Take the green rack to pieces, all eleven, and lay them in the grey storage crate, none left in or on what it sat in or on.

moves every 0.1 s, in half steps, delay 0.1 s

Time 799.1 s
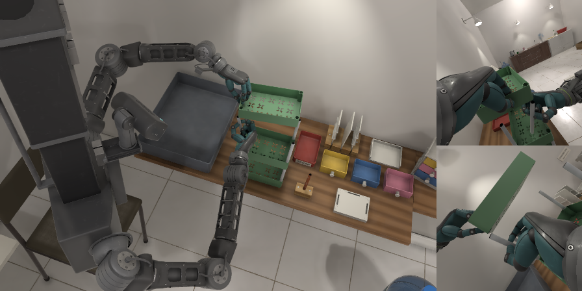C552 R540803514460490591591485538000t515536605i519555608m507545563r490543555e515835378 L536782522529590467413539529000t514459624i521447625m505448625r487451622e414768552

R493504504501498507500t502512494i503485490
R490502504503498511500
hold
R500500500
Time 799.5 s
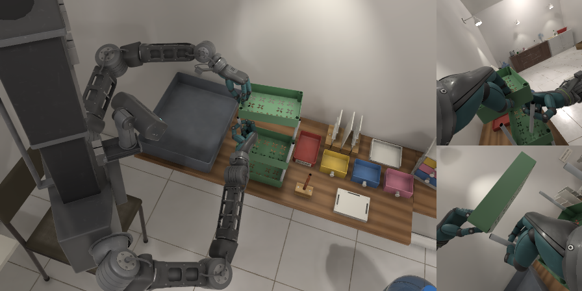C552 R539804514460488591591486539000t515536605i519555608m507545563r490543555e514836378 L535782522529590467413539529000t514459624i521447625m505448625r487451622e414768552

hold
hold
R496500493499500499500 Lt504463479m500508495r502507496
R490500482499500496500
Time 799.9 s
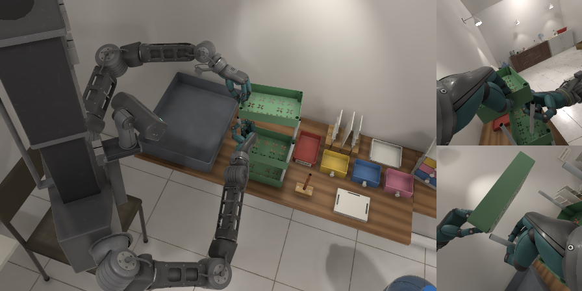C552 R539804514460488591591487539000t515536605i519555608m507545563r490543555e514836378 L536782522529590467413539529000t514459624i521447625m505448625r487451622e414768552

R482500462496500493500
R472500440493498490500
R467500429492498486500
R462500428489496483500
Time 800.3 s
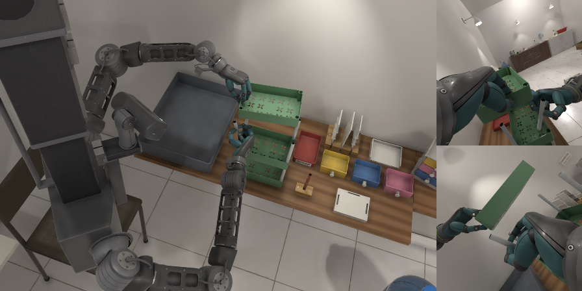C552 R535804506459493591590484540000t515536605i519555608m507545563r490543555e515837370 L535782522529590467413539529000t514459624i521447625m504448624r488451621e414768552

R461504443487496482500
R464510463486496480500t503512495 L500498500500500500500
R463514488485494476500
R465520512482494473500
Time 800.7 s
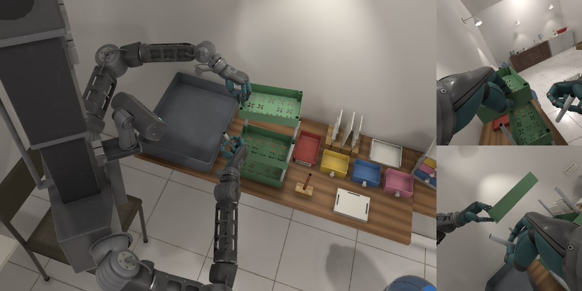C552 R525806494457510590586474544000t515535605i519555608m507545563r490543555e518831354 L535782522528590467413539529000t514459624i521447625m504448624r488451621e414768552

R464524527479494470500e523450514
R463528534480496469500e522448526
R463528534480496469500e520452531 Lt505463479m501507496
R463530534478494469500e517454537
